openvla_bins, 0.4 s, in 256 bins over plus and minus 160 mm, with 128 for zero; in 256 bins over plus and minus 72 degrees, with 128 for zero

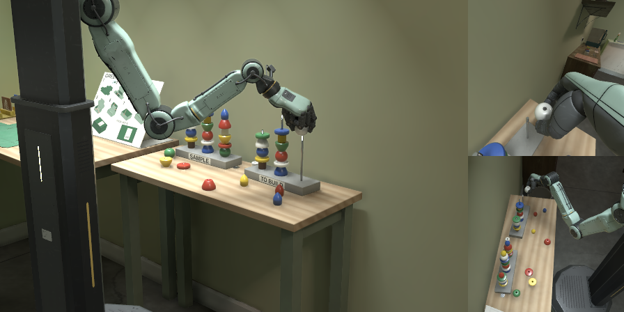R 226 -96 2087, 23 75 62, 87 13 -47, 25, tips 19 25 148, 20 84 150, 8 54 76, -13 51 67. Camera 738, 0 -96 -28

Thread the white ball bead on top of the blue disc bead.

81 82 156 128 122 126 21 128 128 128 128 128 128 128 128 128 128 128 128
